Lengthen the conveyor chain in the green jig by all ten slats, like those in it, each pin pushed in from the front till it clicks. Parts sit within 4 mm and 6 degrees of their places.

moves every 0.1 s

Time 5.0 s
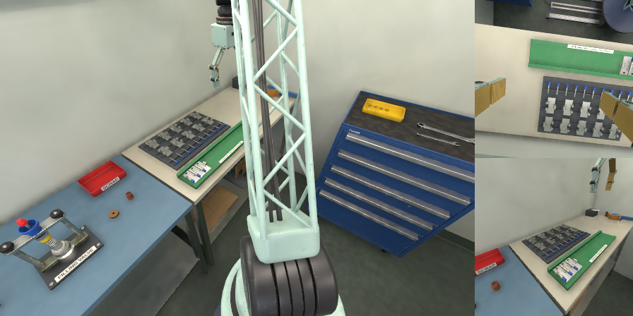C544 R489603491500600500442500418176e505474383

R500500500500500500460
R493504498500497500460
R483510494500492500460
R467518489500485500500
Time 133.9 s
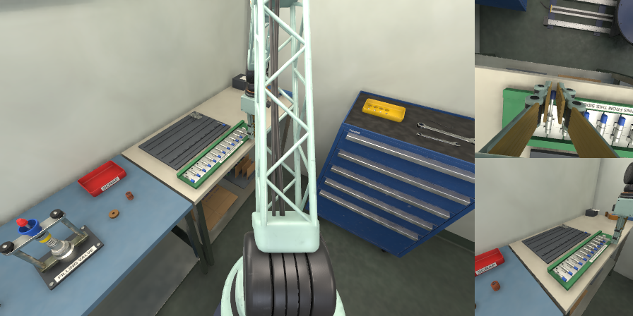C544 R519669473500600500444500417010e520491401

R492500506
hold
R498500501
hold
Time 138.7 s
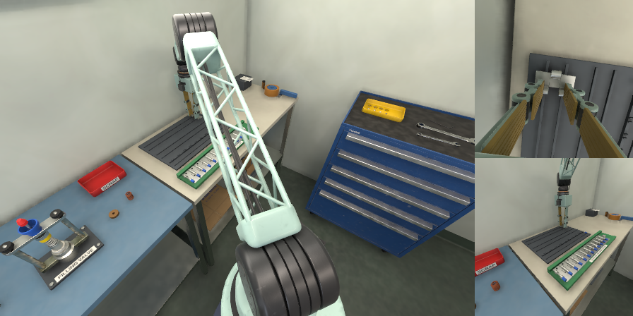C544 R431669525500600500582500443041e468540423

R500498500500500500490
R501488499500500500490
R505478498
R519478493
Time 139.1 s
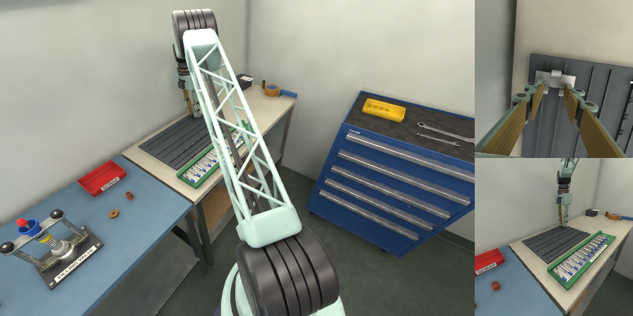C544 R431664525500600500582500443041e469537421

R536487488
R552495482
R561498478
R565500476
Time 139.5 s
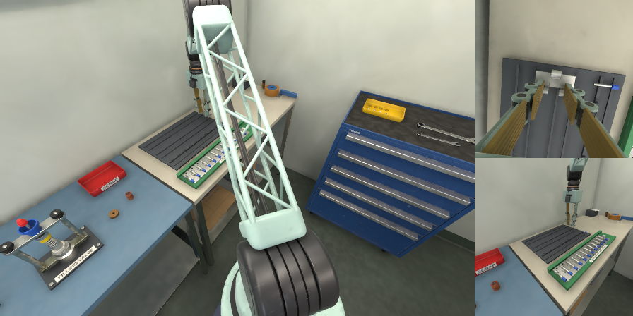C544 R452661518499600501582502443041e481521417

R564500476
R564500477
R565501477
R565501477
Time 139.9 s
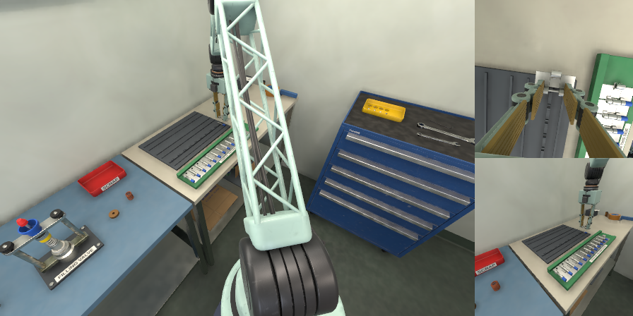C544 R479662508499600501582502443041e497508412

R564501477
R560501478
R555501481
R541500486
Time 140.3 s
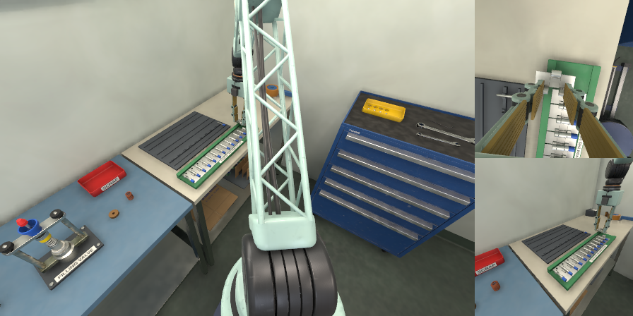C544 R505662498499600501582502443041e512500408

R526500491
R511500496
hold
R499500501
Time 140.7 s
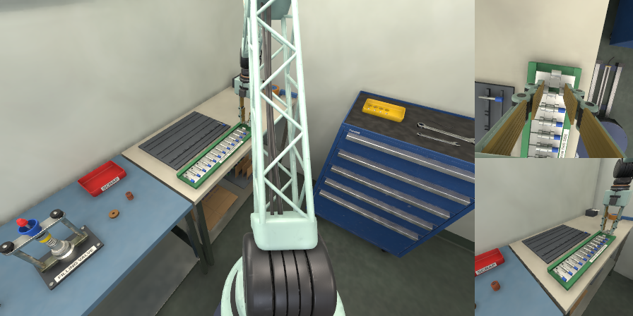C544 R513662496500600500582500443041e516499408

hold
hold
hold
R501507500
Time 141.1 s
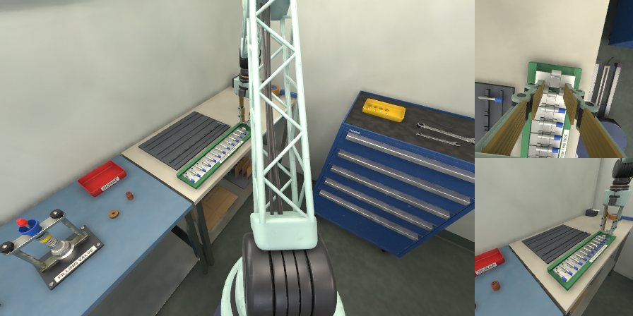C544 R512662496500600500582500443041e516499408

R501514500500499500500
R499515501
R496509500
R494504497
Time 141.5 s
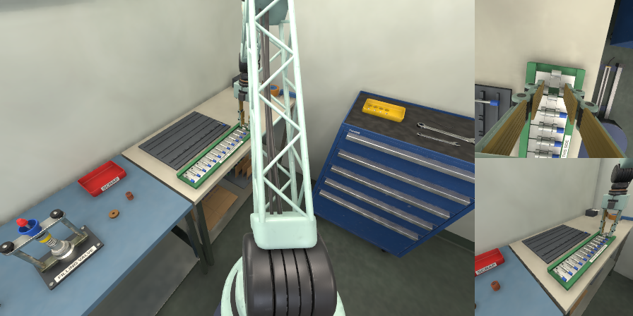C544 R512668496500600500583500444041e515502410

R494504494
R494503493
R495502493
hold
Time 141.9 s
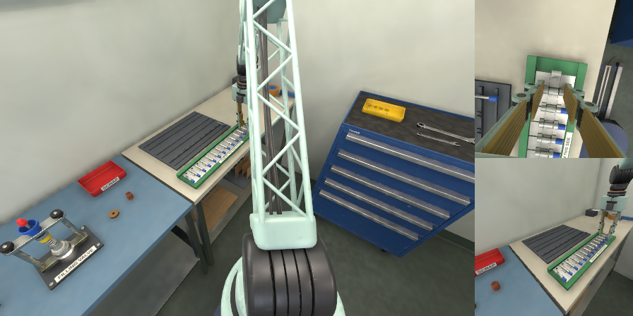C544 R510669493501600500583499444041e514501409

R499500499500500501500
hold
hold
R499501500500500500510
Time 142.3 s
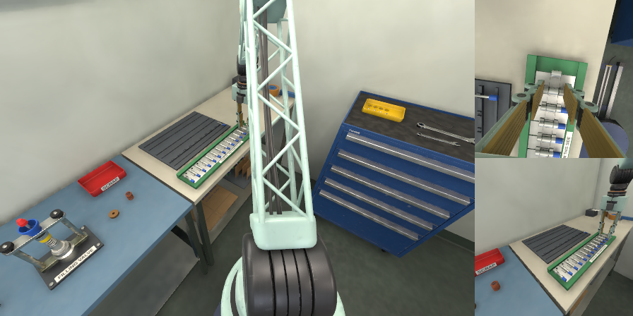C544 R510669493500600500583500444041e514501409

R499501500500500500505
hold
R501500500
R501499500500500501504
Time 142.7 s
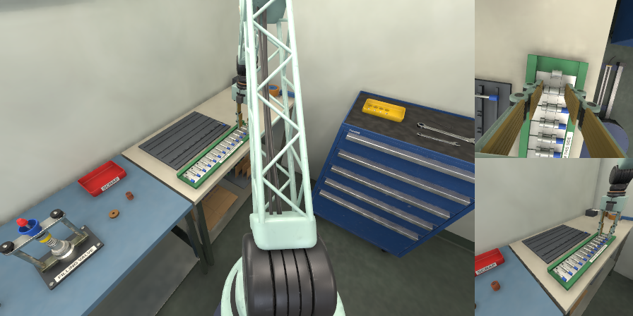C544 R510669493500600500583500444047e514501409

hold
R500500500
hold
R500495500
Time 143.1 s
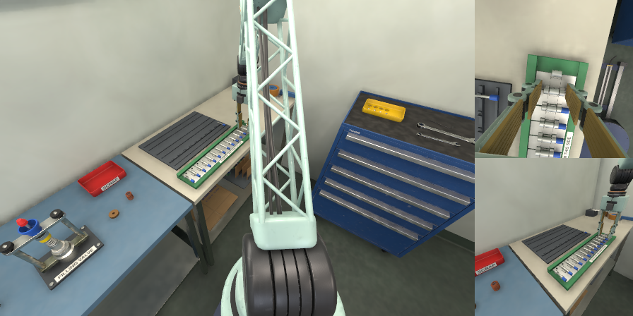C544 R510669493500600500583500444051e514501409

R499484500500501500500
R494480501500510500475
R486486504500525500500
R479496507500536500500
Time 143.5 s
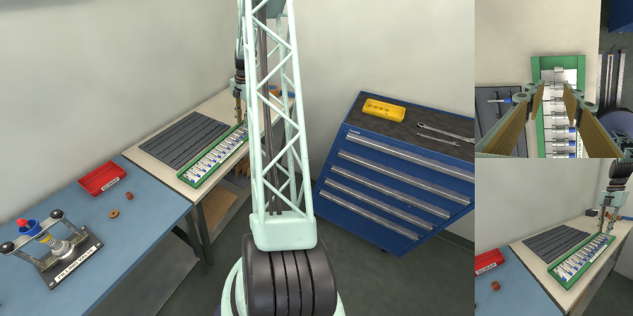C544 R506662494500600500566501425034e513498407

R477501507499539500500
R476503507500538500500
R477505507500538500500
R476504507500538500500
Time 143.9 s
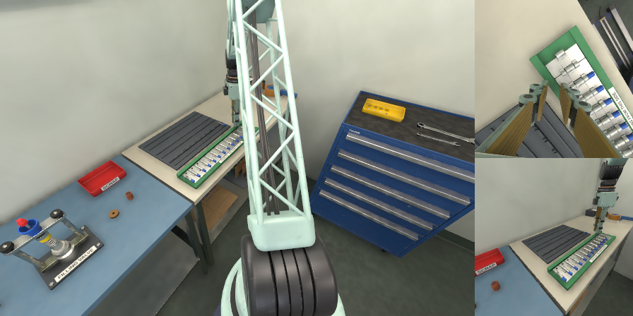C544 R496664497500600500514500401026e506501409

R476504507500538500500
R477504508501538501500
R477503507501537501500
R479504506500532501500
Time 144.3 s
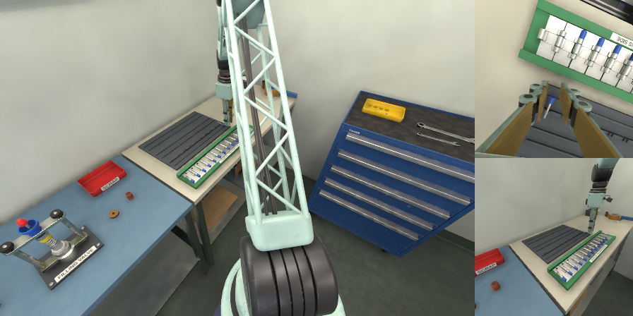C544 R485665500500600500459500409026e500504410

R482503505500525500500
R490502503501514500500
R496500501501504501500
hold
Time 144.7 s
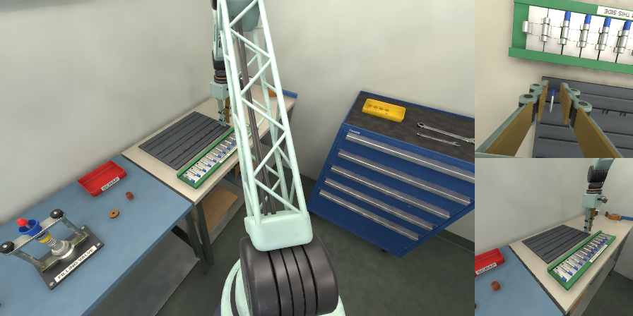C544 R482666501500600500444500417026e497506411

hold
R500508500500499500500
R500515500500498500500
R499516500
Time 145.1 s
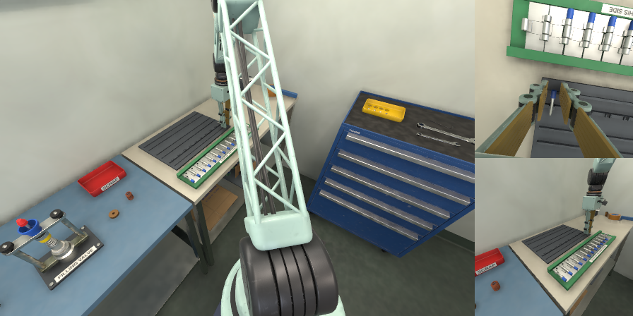C544 R482670501500600500445500416026e498508412

R500509500500499500474
hold
hold
hold
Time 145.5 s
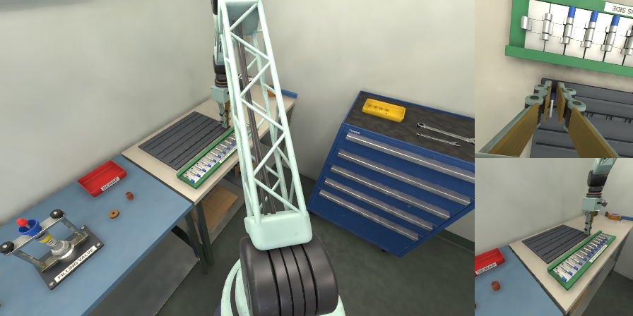C544 R482671501500600500446500416010e497509413

R500500500
R500492500
R503482499
R513480493
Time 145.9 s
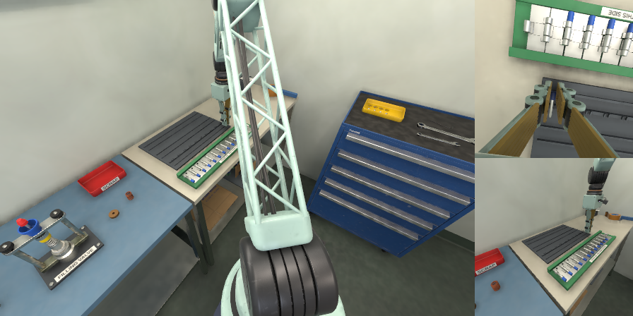C544 R483666501500600500446500416010e498507412

R526486487500501500500
R539493481
R548497477
R552500475499501500500
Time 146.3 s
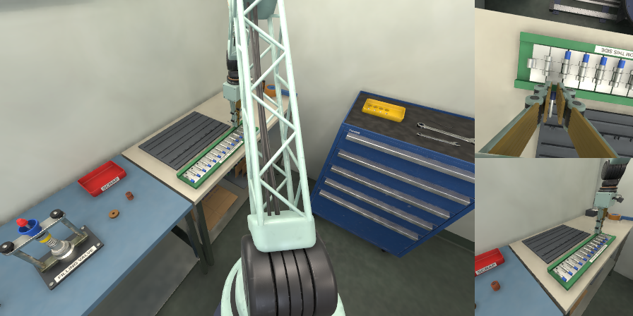C544 R500664492499600501445501416010e507498407

R553500474
R552499475
R549500477
R540505481
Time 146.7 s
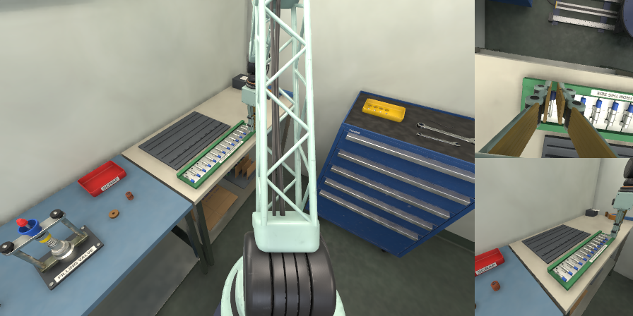C544 R522664482499600501444500417010e521492402

R529509486
R515515493
R505515498499501498500
R500510500
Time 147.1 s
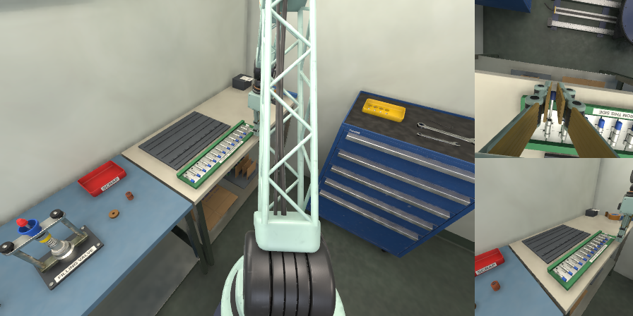C544 R528669479500600500444500417010e526494403

hold
hold
hold
R497501502
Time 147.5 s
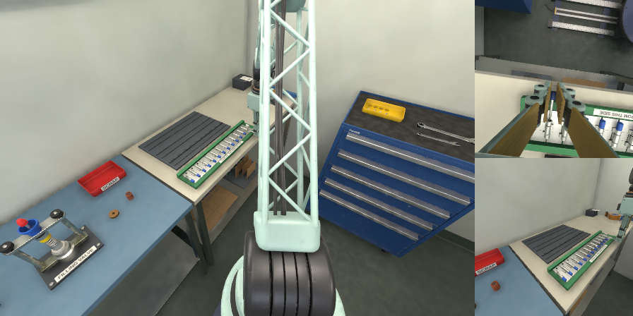C544 R528669479500600500444500417010e525494404

R494501505
R492500506
R492500506
R491500506
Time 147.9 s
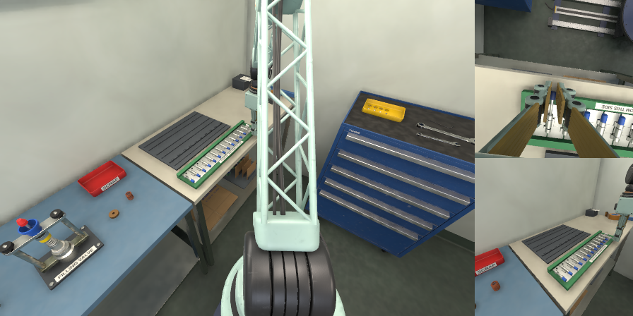C544 R524670482501600500444500417010e523495405

R492501505
R495500503
R499500502501500501500
hold
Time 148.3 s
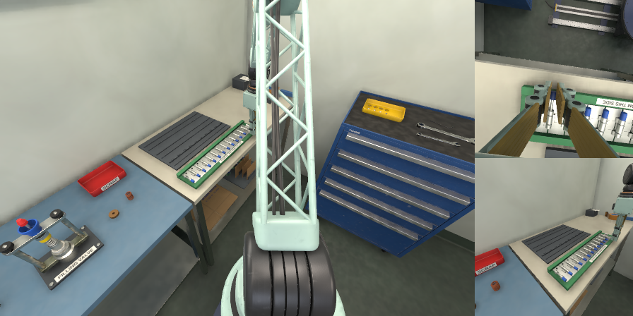C544 R523670483500600500444500417010e522496405

R500499500
hold
hold
R494500504
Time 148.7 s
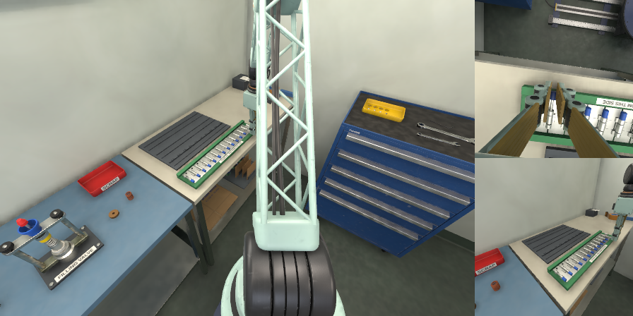C544 R522670483500600500444500417010e522496405

R488500507
R485500510500499500500
R487500510500498500500
R491501507
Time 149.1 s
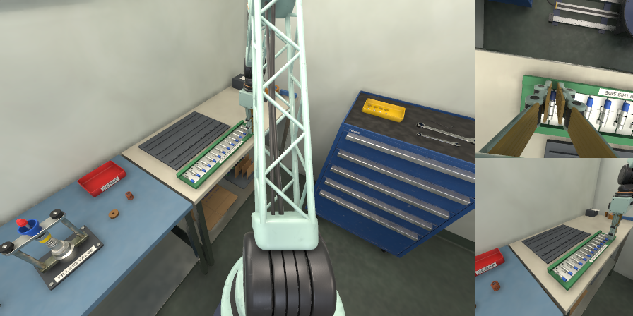C544 R517670486500600500445500417010e519498407

R495500503
hold
R497500501501499501500
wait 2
R499500501
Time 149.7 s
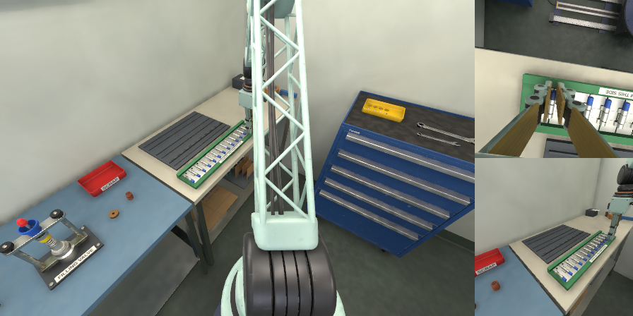C544 R517670486501600500445500416010e518498407

R499500501500499501513
R499500500
hold
hold
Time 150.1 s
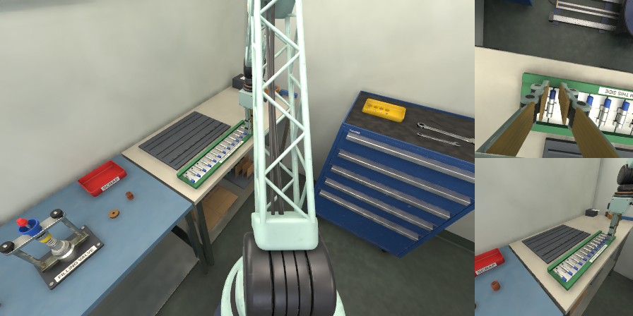C544 R517670486500600500446500416024e519498407

R500498500
R499489501
R496477500500500500540
R486465495500500500540
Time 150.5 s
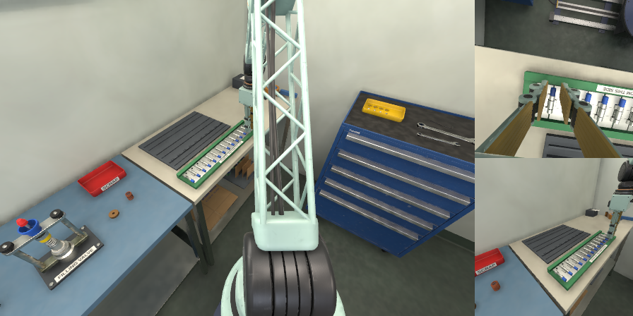C544 R516665486500600500446500416032e518495404

R476460488500500500540
R469458484500500500534
R467460484
R467461484
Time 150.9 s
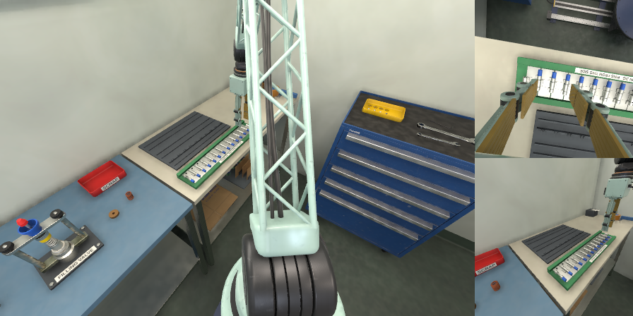C544 R505647481500600502446501416074e512483393

R469465485
R477473489
R485483493
R493493497
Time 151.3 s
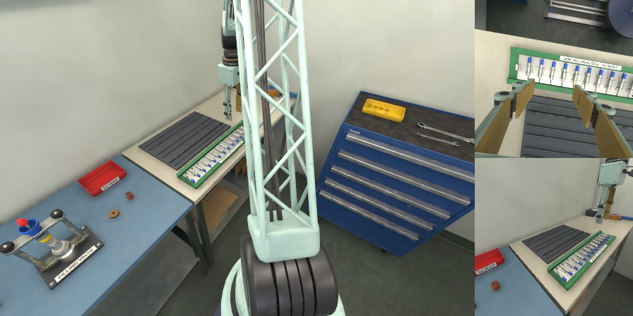C544 R494635475500600501446501416080e506475384

hold
hold
hold
hold
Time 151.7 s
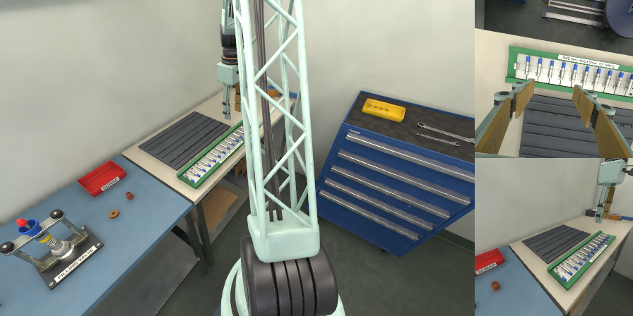C544 R494635475500600500446500416080e507476384

R500500500
hold
hold
hold
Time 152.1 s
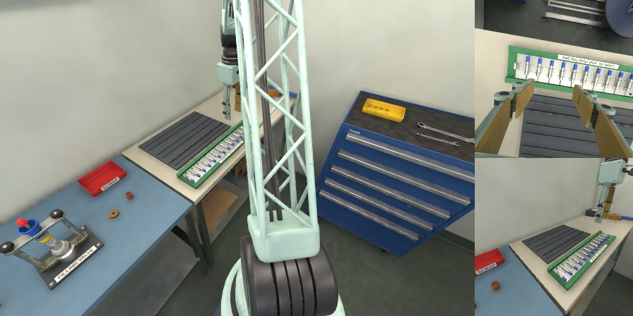C544 R494635475499600500446500416080e507476384

hold
hold
hold
hold
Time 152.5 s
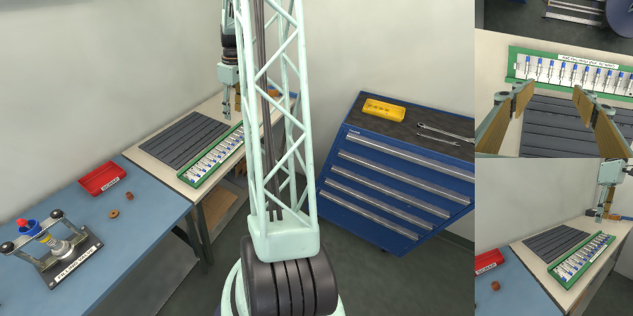C544 R494635475499600500446500416080e507476384

done
